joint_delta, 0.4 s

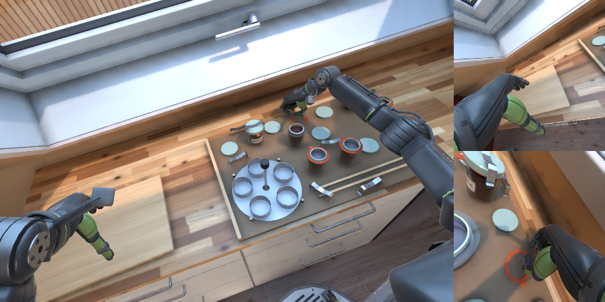R joints 69 37 -46 44 73 -65 -29, 669 -366 29, -1 -1 -100, 90 43 -1, 7, tips 18 31 106, 18 63 108, 6 44 74, -9 40 66, -21 39 59. L joints 107 67 -66 104 83 -97 35, 463 337 306, 0 0 -100, -100 0 0, 96, tips 15 12 123, 21 -106 124, 4 -106 125, -13 -107 122, -28 -104 102. Torso joints 433. Base. Camera 149 156 720, 60 -23 -77, -53 -84 -16

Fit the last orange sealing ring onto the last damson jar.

R488500502502499514497499t500500499i500500500m500500499r500500500l500500500 L500500500499500500500500t500500500 B500500500
